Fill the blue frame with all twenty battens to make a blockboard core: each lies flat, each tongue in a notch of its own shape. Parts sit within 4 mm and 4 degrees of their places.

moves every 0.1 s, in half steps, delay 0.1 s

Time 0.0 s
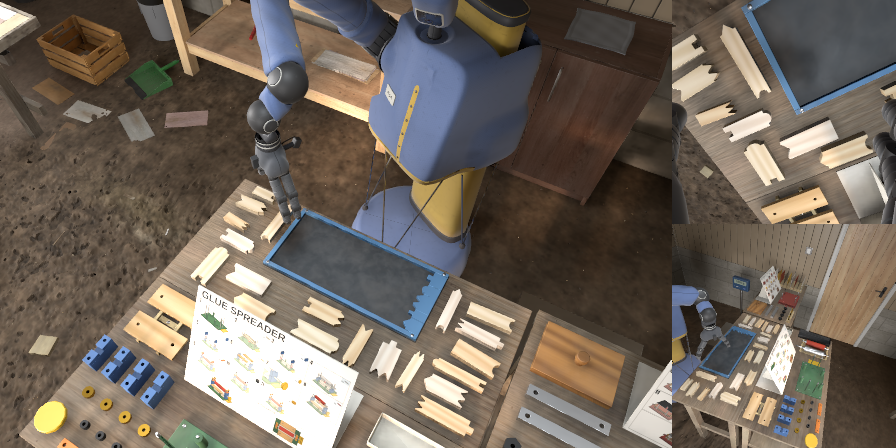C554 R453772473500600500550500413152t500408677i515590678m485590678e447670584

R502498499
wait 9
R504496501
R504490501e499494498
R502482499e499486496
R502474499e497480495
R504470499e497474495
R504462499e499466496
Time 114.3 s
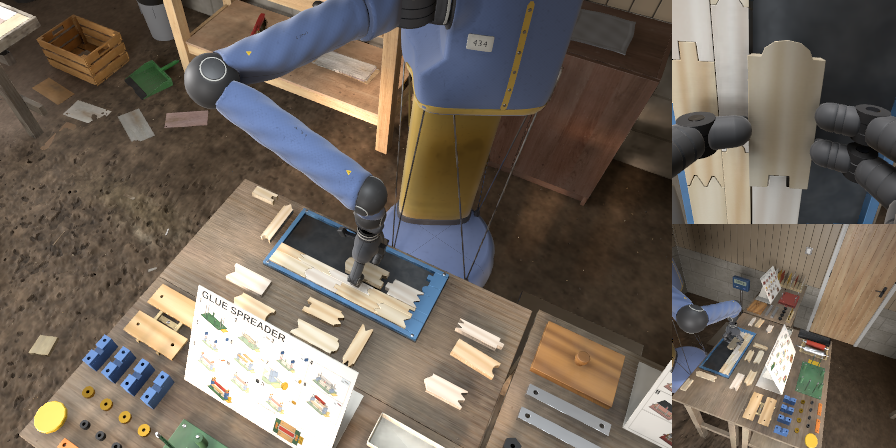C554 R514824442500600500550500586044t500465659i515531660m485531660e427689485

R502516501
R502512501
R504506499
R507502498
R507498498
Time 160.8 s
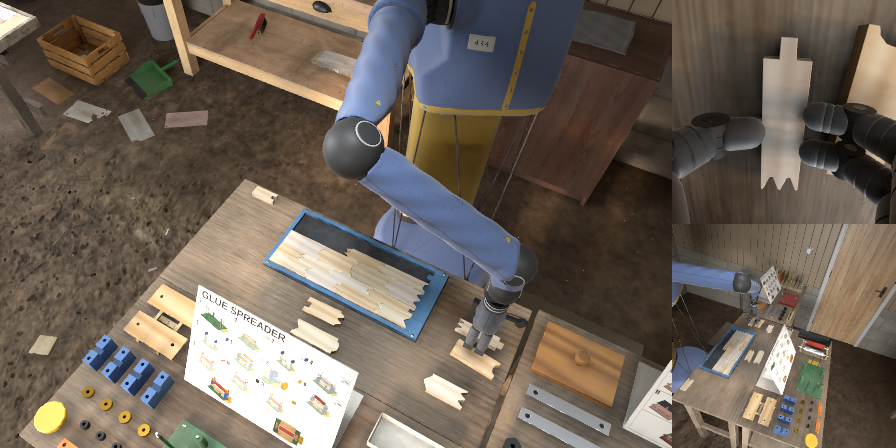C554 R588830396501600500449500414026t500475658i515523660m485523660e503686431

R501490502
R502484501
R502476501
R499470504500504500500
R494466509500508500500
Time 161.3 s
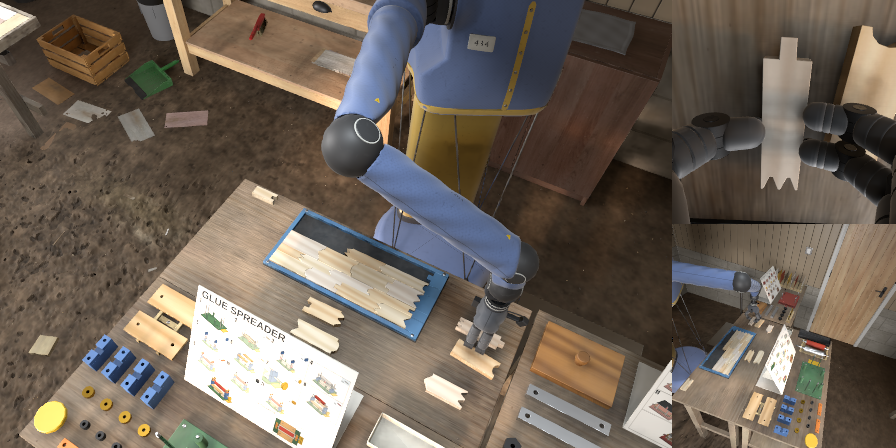C554 R588826396501600500449500414026t500475658i515523660m485523660e502683432

R476466520501520502500
R455468536501540502500
R434474551500562500500
R414482566500578500500e395510544
R403490573500586500500e388510553
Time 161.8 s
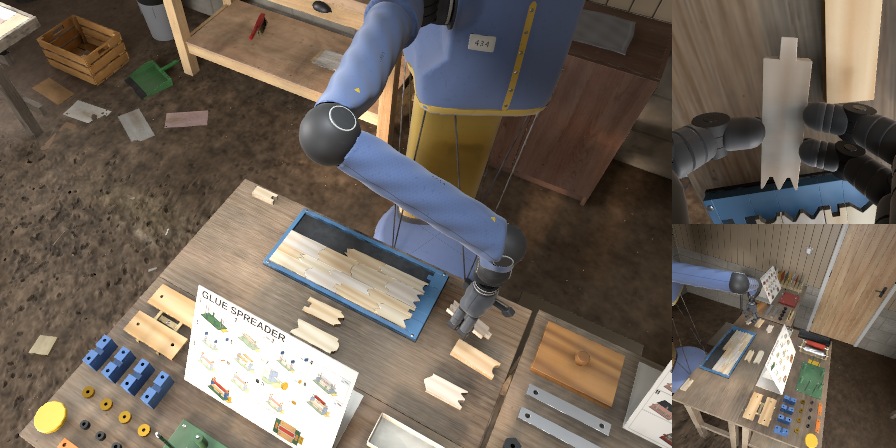C554 R575819406500600500419500441026t500475658i515523660m485523660e482681440

R403494575502588501500
R401496577502590501500
R403500575502590501500
R401498575501590502500
R401498575501590502500
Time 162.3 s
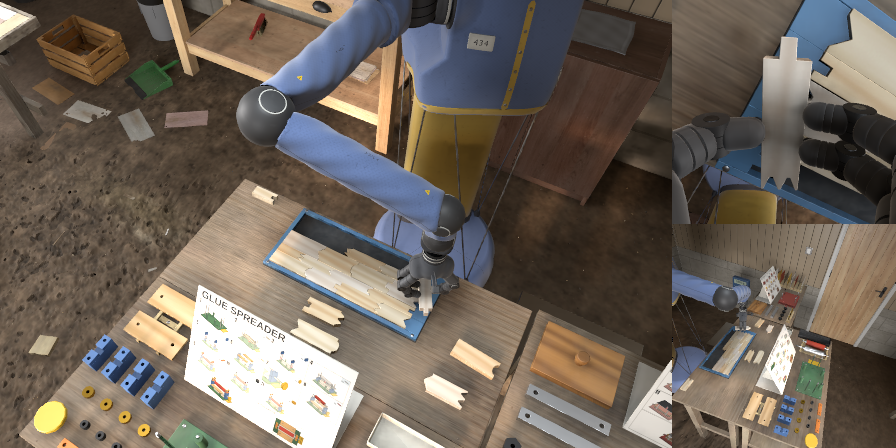C554 R550818424501600499401501515026t500475658i515523660m485523660e457685455

R403498575502590501500
R401498575502590501500e407504597
R403500575501590502500
R403502575501590502500
R403506573502588501500e420512621
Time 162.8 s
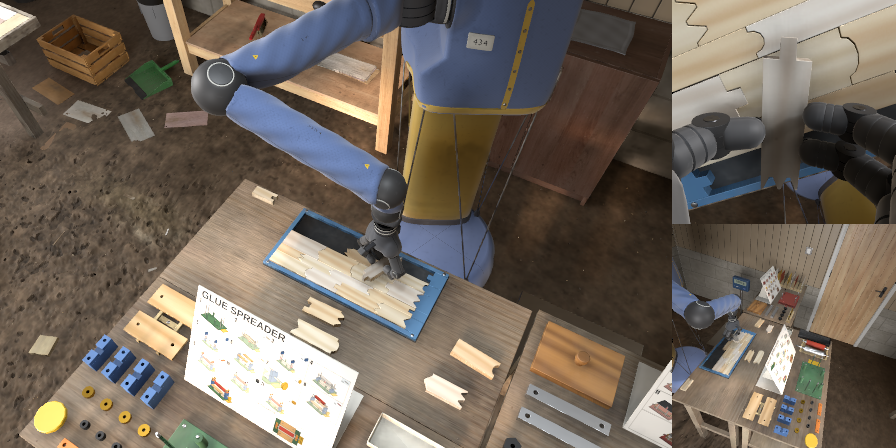C554 R518818447500600499457501590026t500475658i515523660m485523660e425689488

R403508573500588500500e428506628
R408510571501584502500
R419510563501574502500
R434510551502560501500
R453506535500544500500
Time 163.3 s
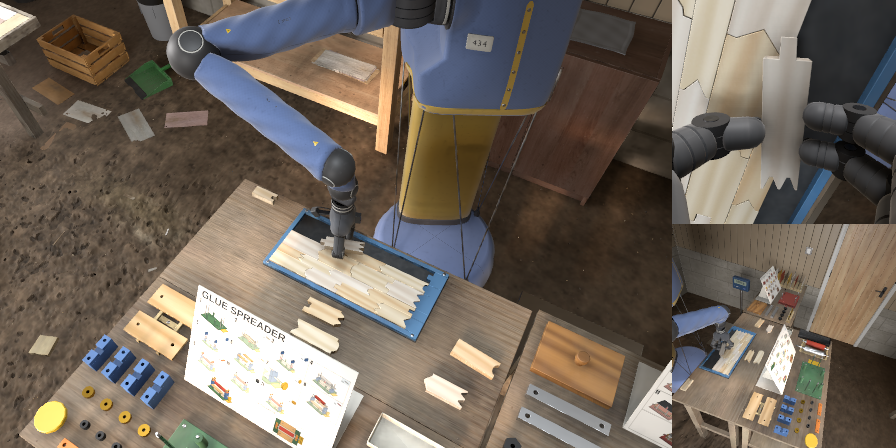C554 R495821464500600500527500596026t500475658i515523660m485523660e411691515

R473502522499528502500
R486500513501514502500
R494498507
hold
hold
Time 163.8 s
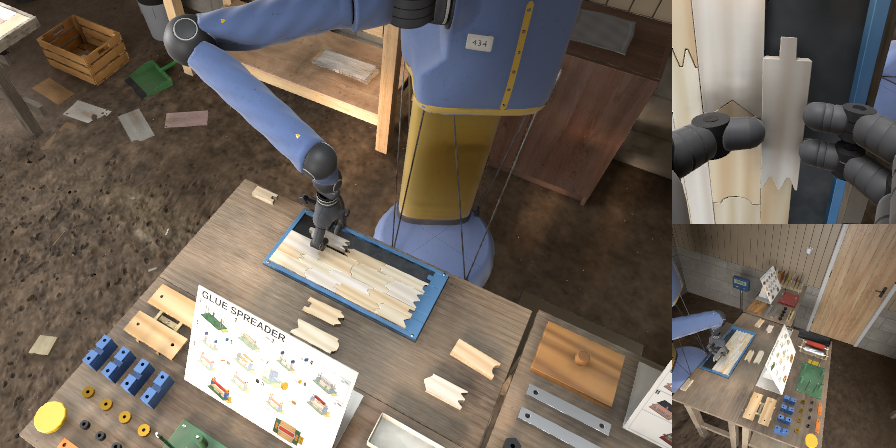C554 R487822470500600500550500587026t500475658i515523660m485523660e407692527

hold
R502500501
R501506502
R501512502
R504516501
R504516501e499502498
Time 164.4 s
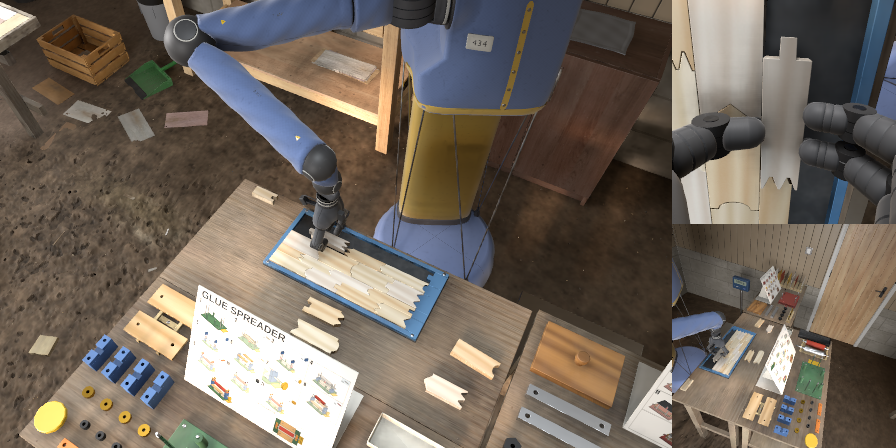C554 R487825470500600500550500587026t500475658i515523660m485523660e408693526

R504512501e501502498
R507506496e499500496
R510502494
R510498494
R509496498
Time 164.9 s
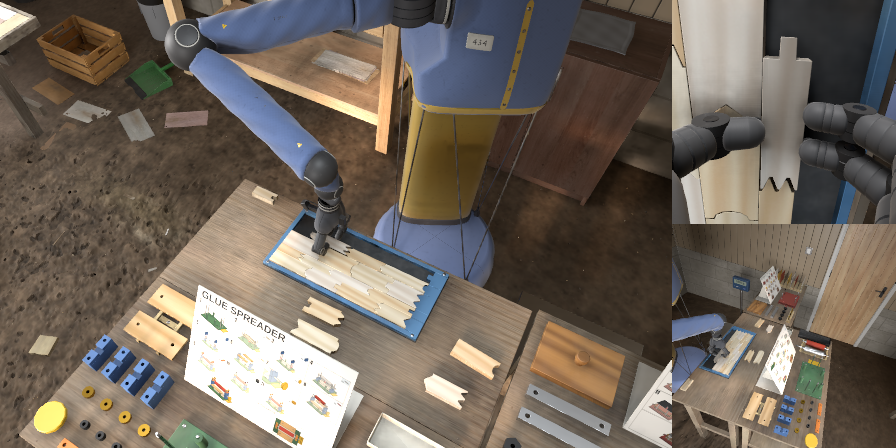C554 R488828469500600500550500587026t500475658i515523660m485523660e409693523

hold
hold
hold
Rt500503499i500497499m500497499
Rt500501500i500499500m500499500
Rt500498500i500502500m500502500
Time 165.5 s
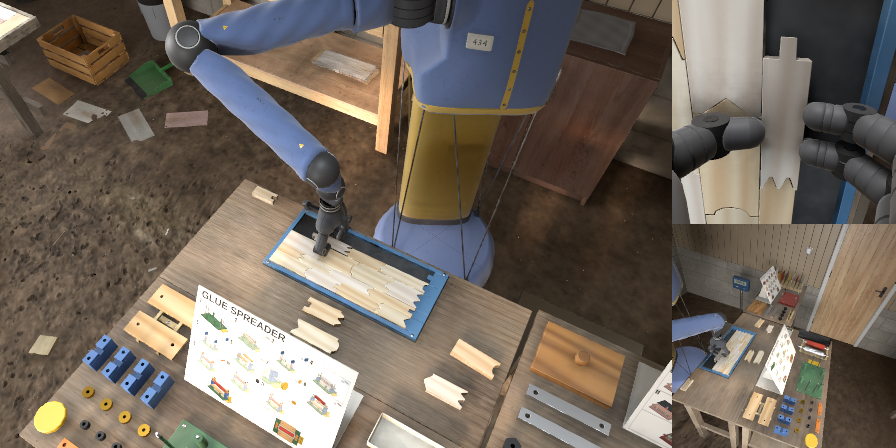C554 R489828469500600500550500587026t500475659i515523660m485523660e409693522

Rt500497500i500503500m500503500
Rt500496500i500505500m500505500
hold
Rt500499500
hold
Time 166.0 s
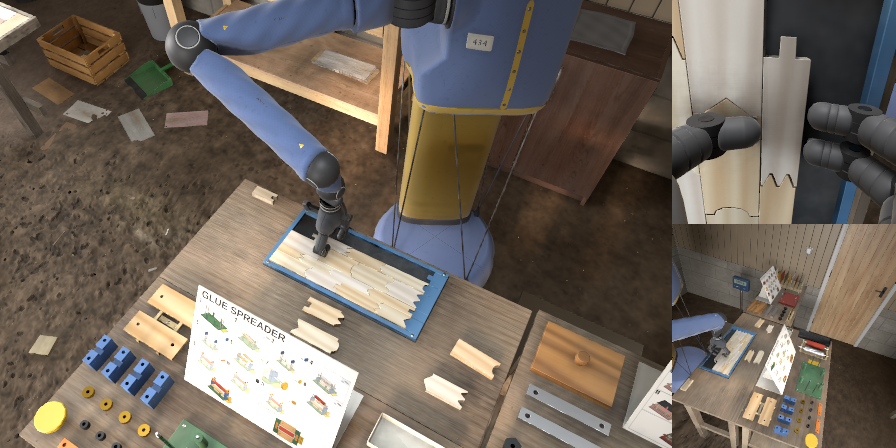C554 R489828469500600500550500587034t500471659i515527660m485527660e409693522

R502492501
R502484501
R499474504
R495466511
R479464523
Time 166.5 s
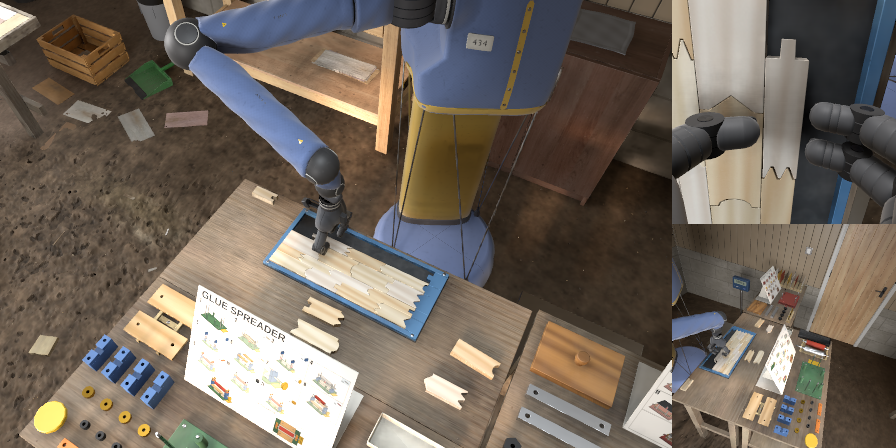C554 R488823469500600500550500587035t500471659i515528660m485528660e408692525

R457470542
R436482561
R424492575
R419496578
R417500577
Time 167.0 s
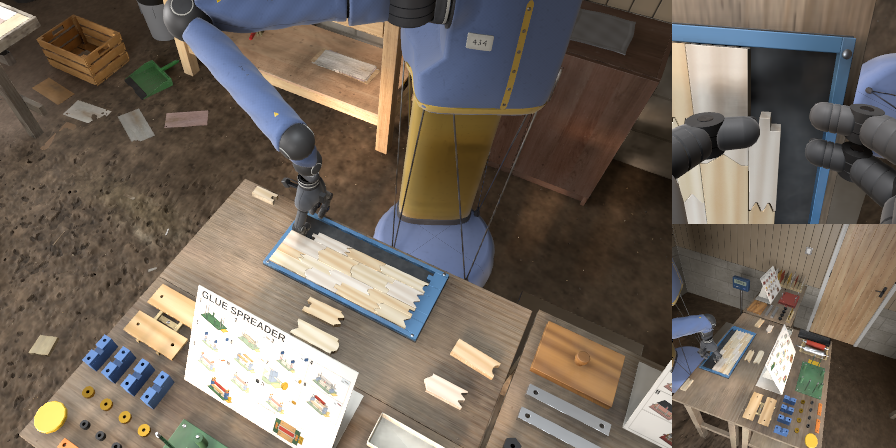C554 R469819486500600500549500587035t500471659i515528660m485528660e402693559

R416502579e503510656
R416504581
R413506582
R416508579
R425508569e527506615
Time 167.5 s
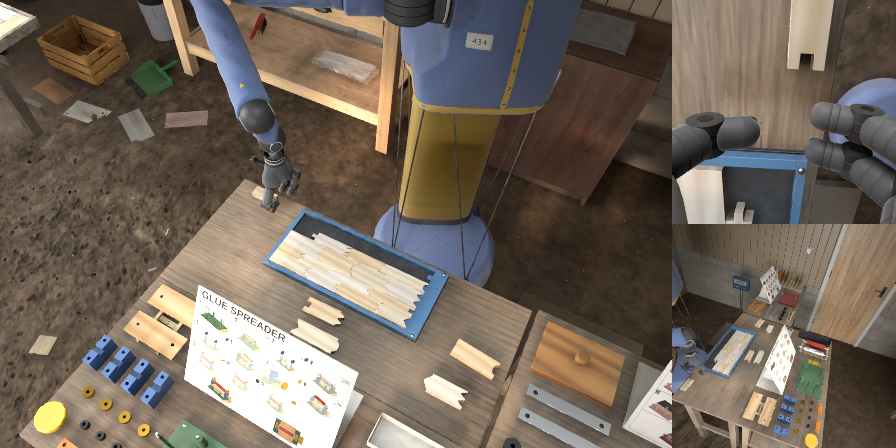C554 R445821509500600500549500587035t500471659i515528660m485528660e406694600

R444506555e524506587
R460504541e519504559
R477500523
R489498509
hold
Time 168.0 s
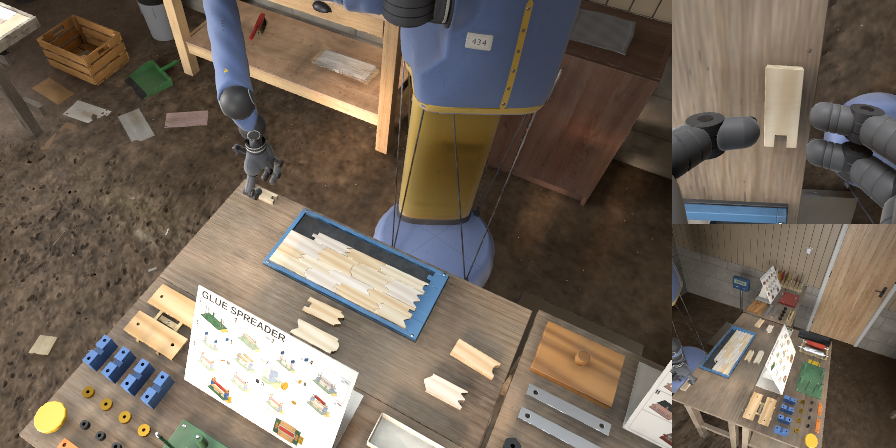C554 R434822518500600500549500587035t500471659i515528660m485528660e411695615

hold
R502498501
hold
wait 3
R502498499
hold
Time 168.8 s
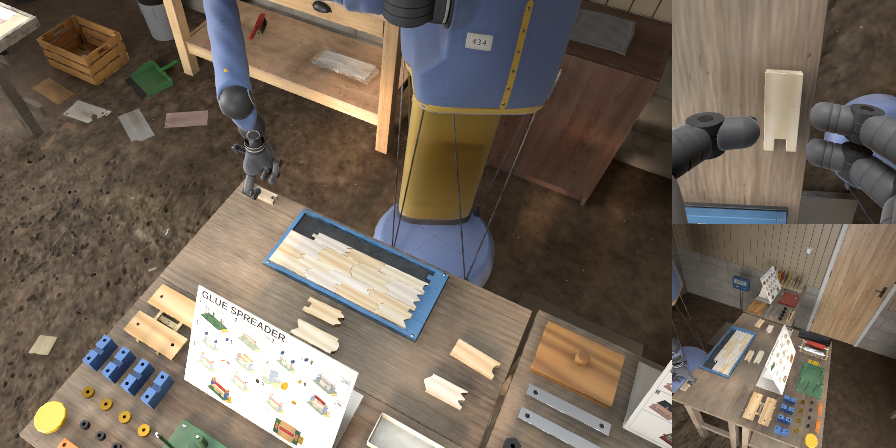C554 R434823518499600500550500587035t500471659i515528660m485528660e410695615

R502496499
hold
hold
R502506501
R501514502498500499500
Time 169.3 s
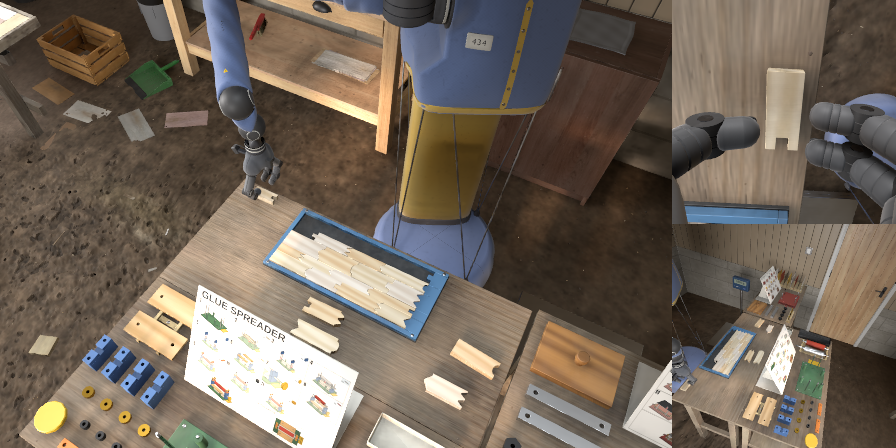C554 R434823518499600500550500587035t500471659i515528660m485528660e410695614

R501520502
R503522503
R504520501
R502516501
R502510501
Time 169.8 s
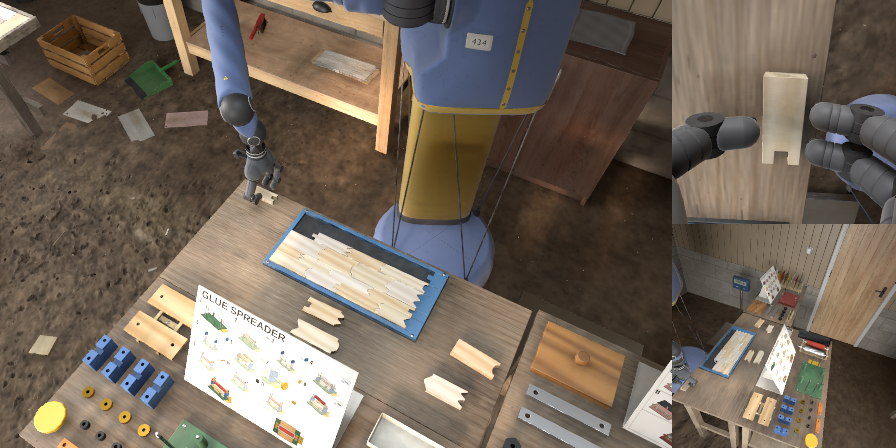C554 R434829518500600500550500587035t500471659i515528660m485528660e410695612

hold
R502498501
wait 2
Rt500506500i500496500m500496500
Ri500495500m500495500
Rt500505500i500495500m500495500
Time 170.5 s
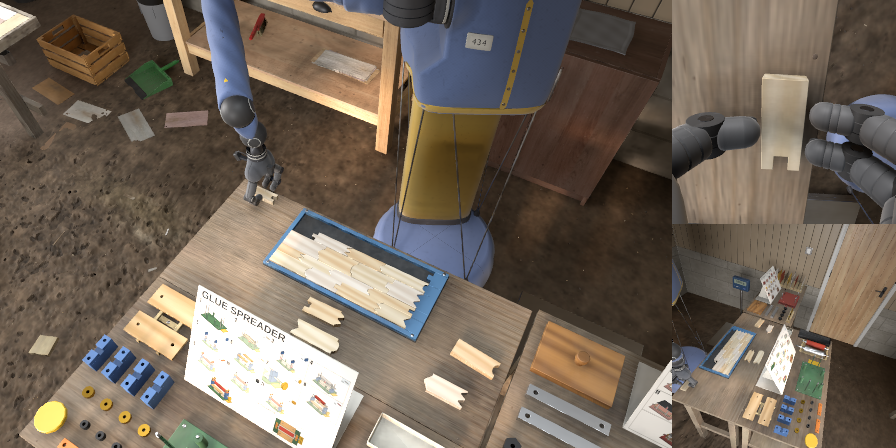C554 R434830518500600500550501587030t500474659i515526660m485526660e409695612

Rt500503500i500495500m500495500
Rt500499499i500499499m500499499
Rt500501498i500498498m500497498
Rt500504497i500496498m500496498
Rt500505497
Rt500506497i500495498m500495498
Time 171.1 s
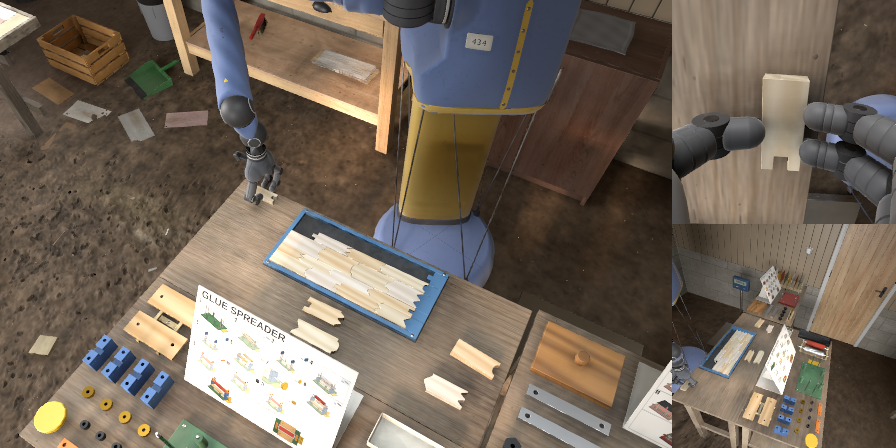C554 R434830518500600500550501587026t500475658i515523660m485523660e409695612

Ri500495498
R502496501
R502492501e502506507
R502486501e504508507
R502478501
R502472501
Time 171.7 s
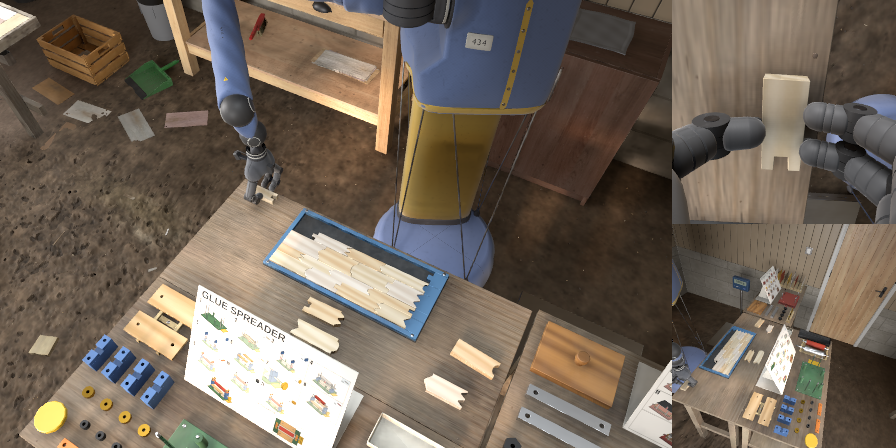C554 R434829518500600499550501587026t500475658i515523660m485523660e410696613

R507470496
R516468486
R535470462
R554476438e476504419
R572488418e470502382
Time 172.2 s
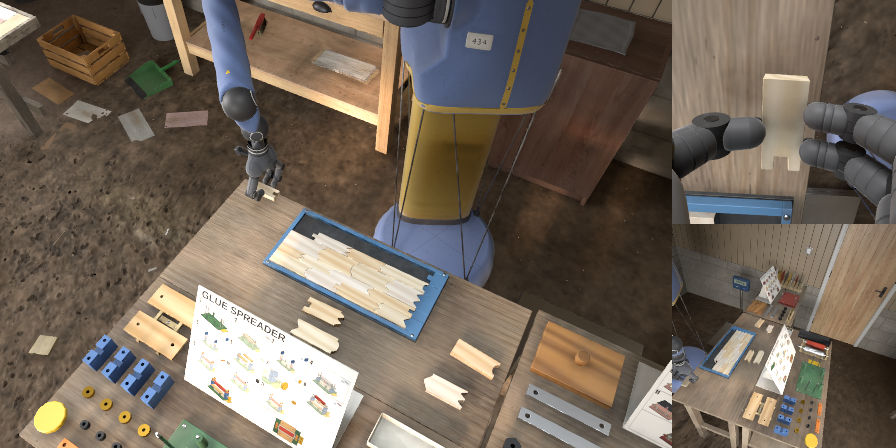C554 R440821512500600499550501587026t500475658i515523660m485523660e407695604

R580496410e470492359
R580502412e480492352
R573508420
R559506435
R543504458
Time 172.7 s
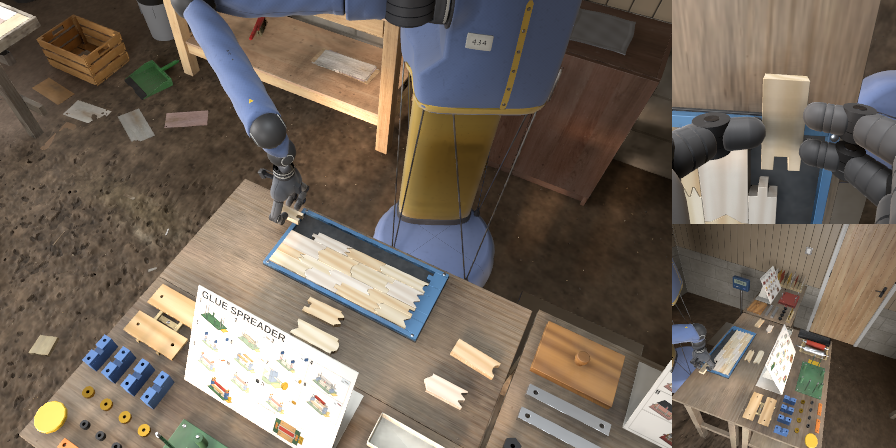C554 R458821490499600500550500587026t500475658i515523660m485523660e402693571

R527500476
R513498489500502500500
R505496495
hold
hold
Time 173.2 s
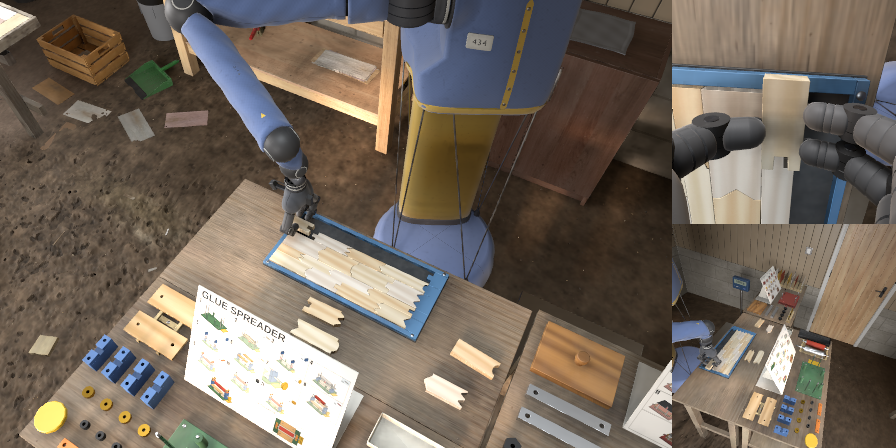C554 R465822483499600500550500586026t500475658i515523660m485523660e402693558

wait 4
R501498502
hold
R501496502
hold
hold
R503500503
R501504502
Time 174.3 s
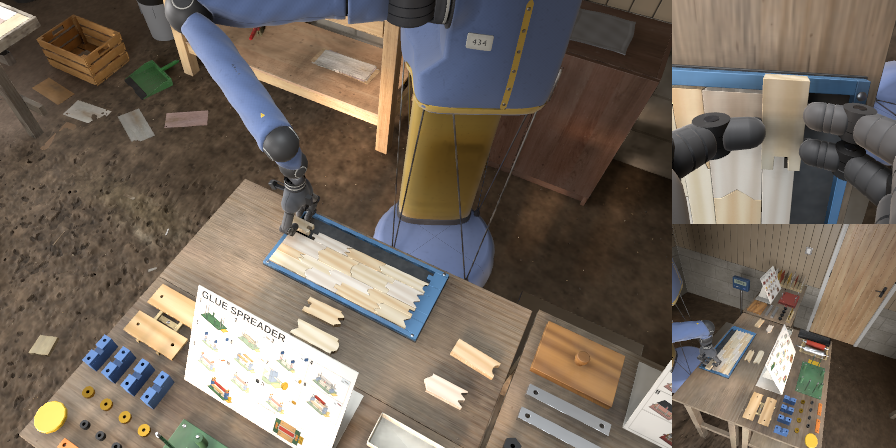C554 R465822483499600500550500586026t500475658i515523660m485523660e402693558

R502506501
R502508501
R504506501
R505500497
R507498496
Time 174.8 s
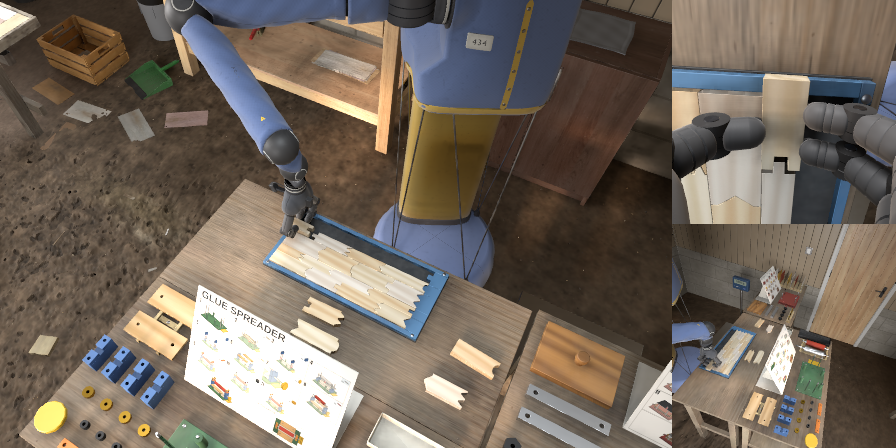C554 R465825483499600500550500586026t500475658i515523660m485523660e402693557

R509496496
R511496497
R514496495
R514498495
R512498495
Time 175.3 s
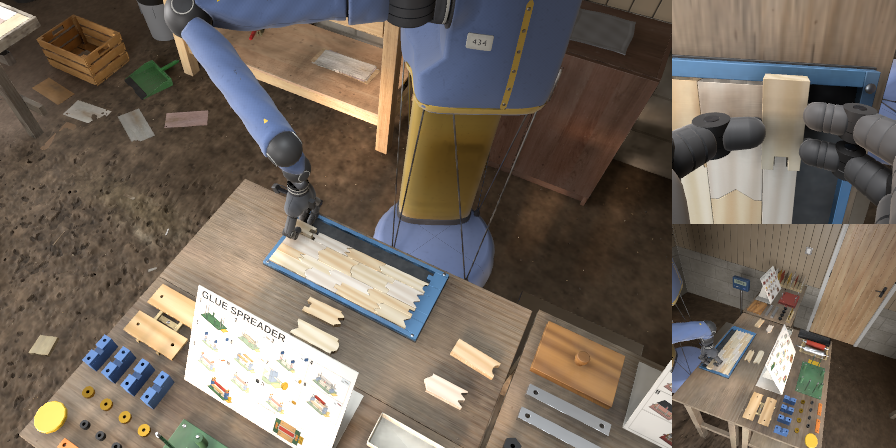C554 R467825481499600500550500586026t500475658i515523660m485523660e402693553

R509496498
hold
R504498501
R502502501
R502506501
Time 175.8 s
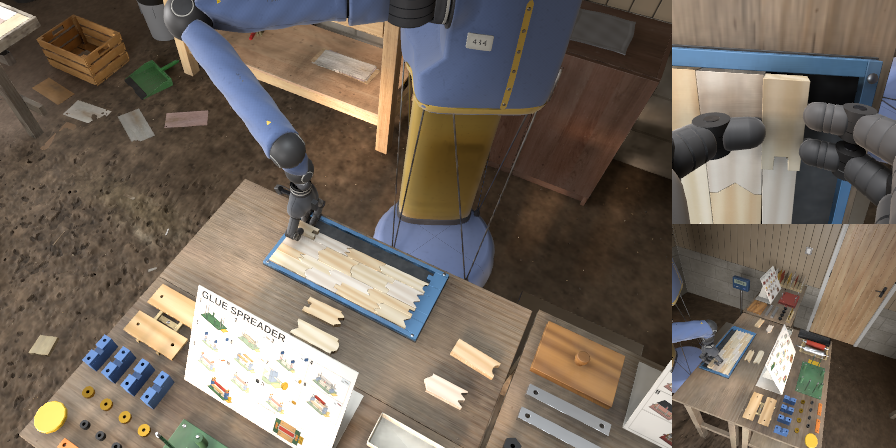C554 R469825480499600500550500586026t500475658i515523660m485523660e403693551

R501506502
R501506502
R503508503
hold
hold
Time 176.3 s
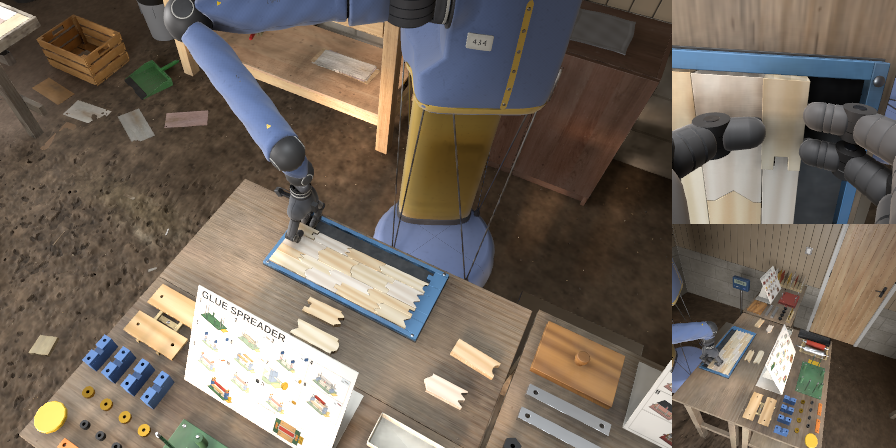C554 R468828480499600500550500586026t500475658i515523660m485523660e403693550

hold
R502498501t500504499i500497499m500497499
Rt500501500i500499500m500499500
Rt500499500i500501500m500501500
R501496502t500497500i500503500m500503500
hold
Ri500503500m500503500
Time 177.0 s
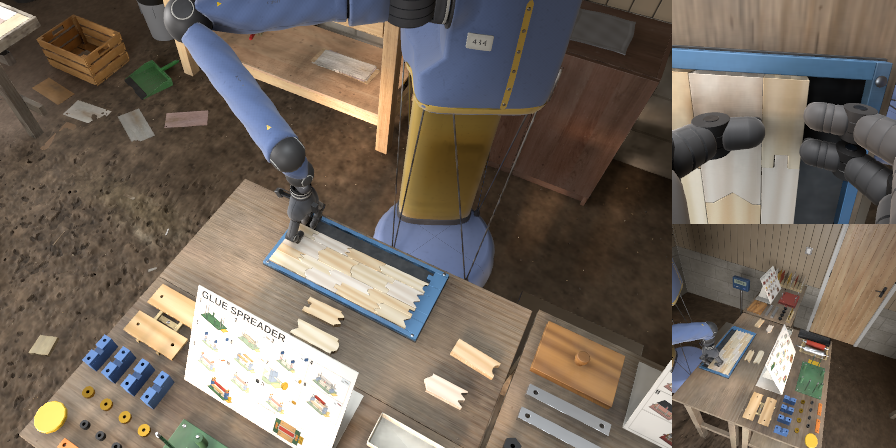C554 R468828480499600500550500586029t500473659i515525660m485525660e403693550

hold
hold
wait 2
R501488502t500494500i500506500m500506500
R502478501t500492500i500507500m500508500
R505468497500504500500i500506500m500506500
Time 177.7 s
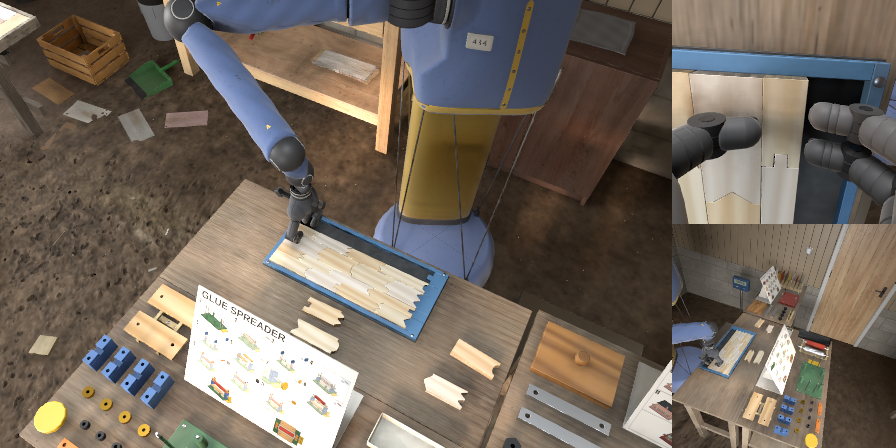C554 R468826480499600500550500586038t500469659i515530660m485530660e403693551

R506464491500514500500
R506468479500532500500
R510476463500550500500
R514486448502570501500
R515494438502582501500e511490430
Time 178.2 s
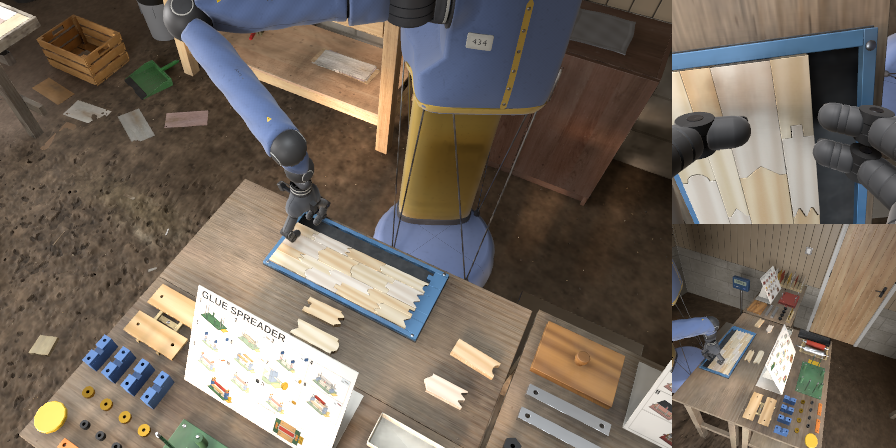C554 R470819475500600500569500572047t500464659i515534660m485534660e403692548

R518496434500586500500e513486431
R518496434499588502500e513494435
R515496436499590502500e515498438
R515496436499590502500e514496442
R517496436500590500500e518500443
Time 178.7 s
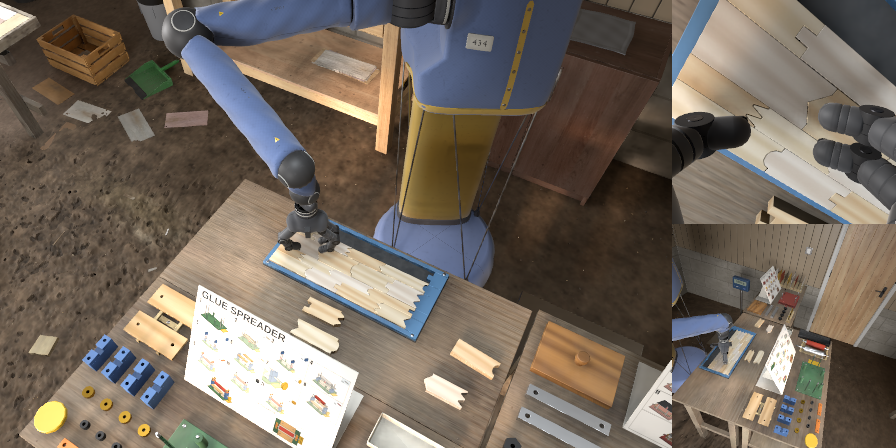C554 R474819455500600501599500488047t500464659i515534660m485534660e408690525

R517498436500590500500e520504443
R516498434498590501500e518500447
R518496434498590501500
R517498436500588500500
R517502436500590500500
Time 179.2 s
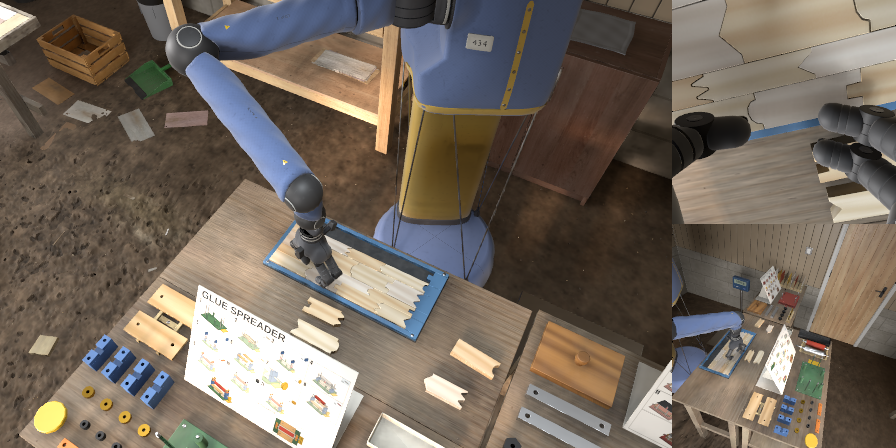C554 R478819438500600500561500421048t500464659i515534660m485534660e413690512

R517504436498588501500e524508450
R517506436498586501500e526508449
R516506442498578499500e525514455
R513508454498566499500e520514466
R509504465498552501500e515514475
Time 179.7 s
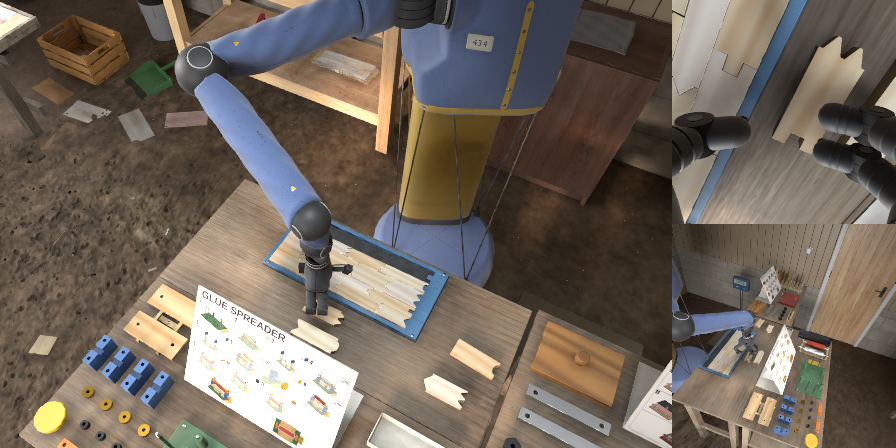C554 R482822419501600501477501403048t500464659i515534660m485534660e421693495

R507500475499536502500e511510482
R506500487500520500500
R503498495498510499500
hold
hold
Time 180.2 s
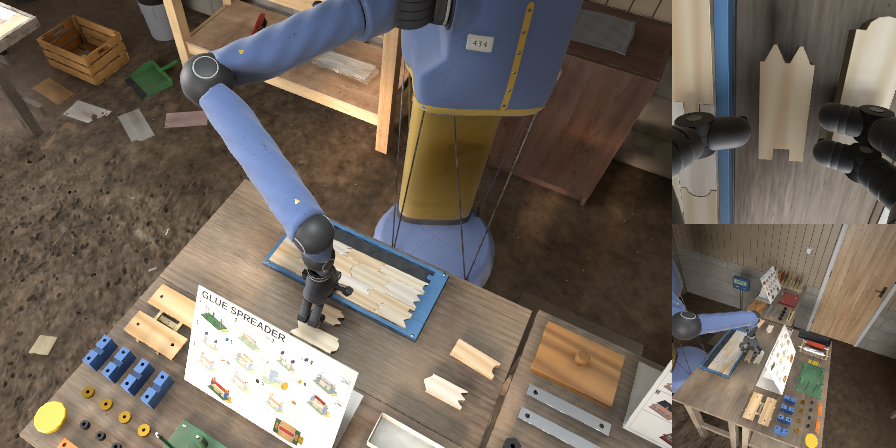C554 R483822413501600500453500412047t500464659i515534660m485534660e423694493

hold
R504506501
R504514501
R502520501
R502522501
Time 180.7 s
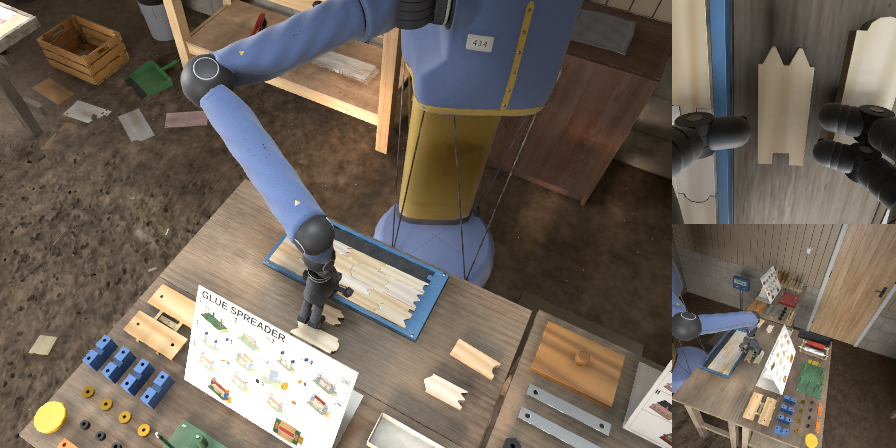C554 R483824413501600500453500412047t500464659i515534660m485534660e423695492

R503520503
R501516502
R501508502
R501502502
hold
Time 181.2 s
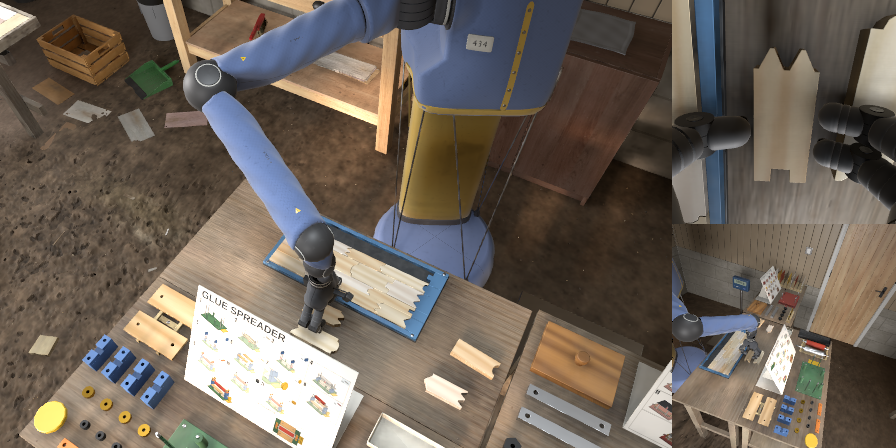C554 R483830413501600500453500412047t500464659i515534660m485534660e424698491

hold
Rt500504500i500495500m500495500
hold
R502498501t500504500i500495500m500495500
Rt500506500i500495500m500495500
Rt500502500i500495500m500498500
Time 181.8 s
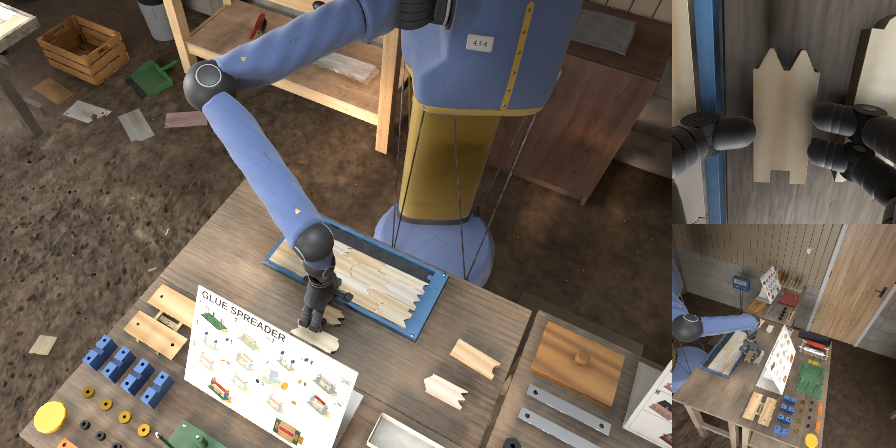C554 R483830413501600500453500412039t500468659i515529660m485529660e424698491

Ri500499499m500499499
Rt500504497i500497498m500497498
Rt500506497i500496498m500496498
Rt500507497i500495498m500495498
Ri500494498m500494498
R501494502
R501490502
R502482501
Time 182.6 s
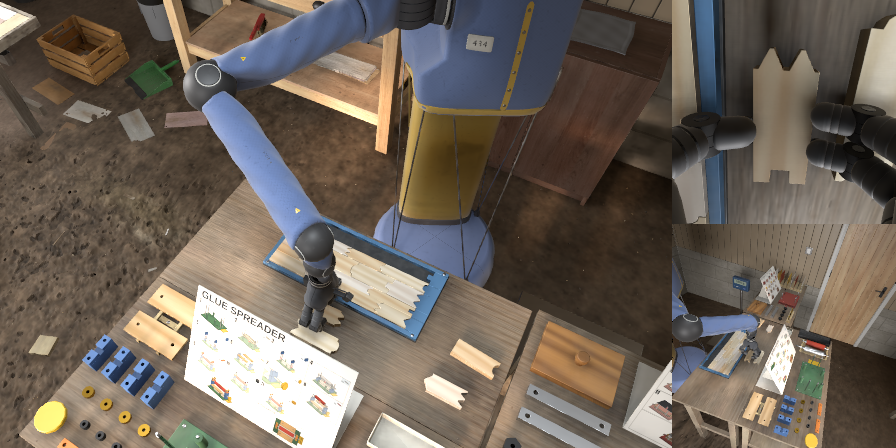C554 R483830413501600500453500412038t500468659i515528660m485528660e424698492

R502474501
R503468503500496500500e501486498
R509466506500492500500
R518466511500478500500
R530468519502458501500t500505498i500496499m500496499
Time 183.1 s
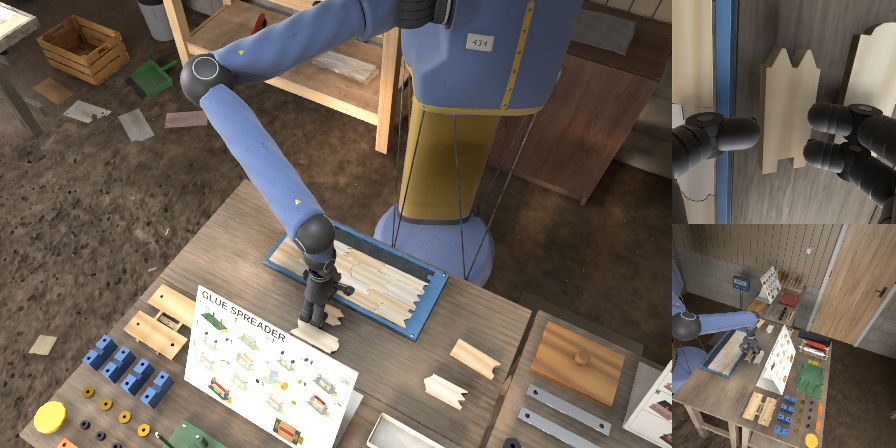C554 R485822414501600499461500408028t500474657i515524658m485524658e423694493

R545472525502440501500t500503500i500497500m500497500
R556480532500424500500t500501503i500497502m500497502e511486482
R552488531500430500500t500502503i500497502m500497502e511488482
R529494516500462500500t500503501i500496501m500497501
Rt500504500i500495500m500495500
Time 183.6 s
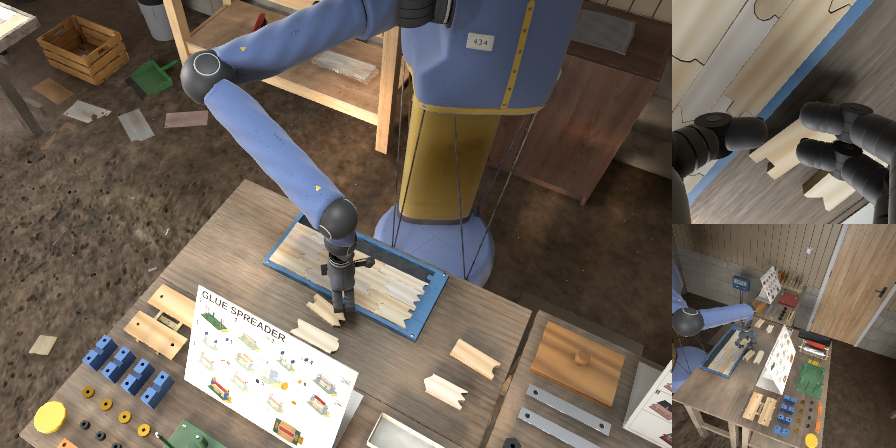C554 R496818421500600500516500401020t500477659i515519660m485520660e425691490

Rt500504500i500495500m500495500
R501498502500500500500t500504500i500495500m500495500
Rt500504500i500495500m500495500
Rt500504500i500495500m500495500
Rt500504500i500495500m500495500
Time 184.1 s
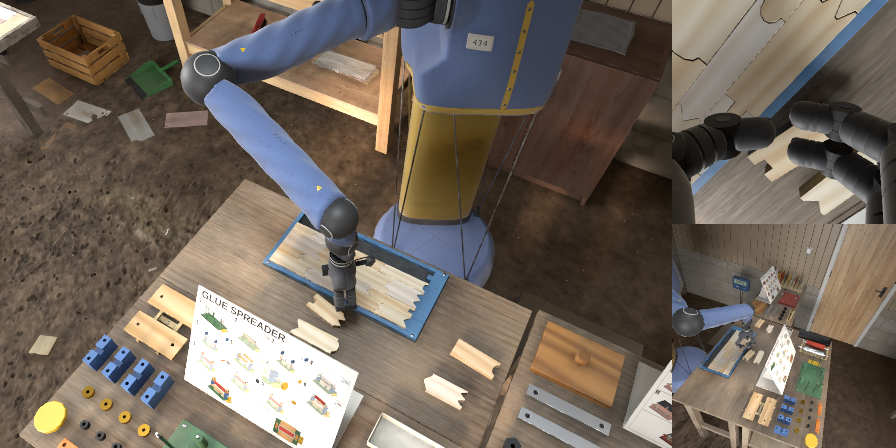C554 R496818421500600500517500401006t500483659i515512660m485512660e425691490

Rt500504500i500495500m500495500
Rt500505500m500496500
R500496500500502500500t500493500i500511500m500511500
R498498499500508500500t500483500i500518500m500518500
R491502495500526500500t500478500i500523500m500523500
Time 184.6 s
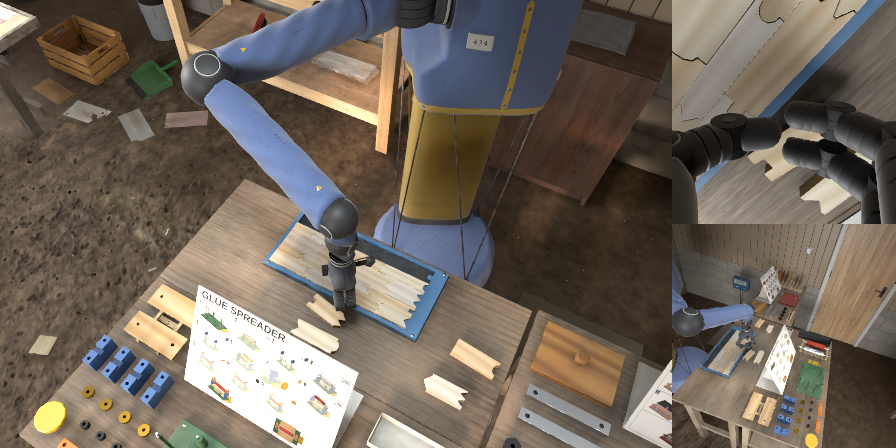C554 R496818420500600500514500401015t500480659i515517660m485517660e424691490

R480506488500552500500i500517500m500517500
R471510484500570500500
R466512480499580502500e496514507
R468512481499576502500e496512507
R478508488500556500500e496512507
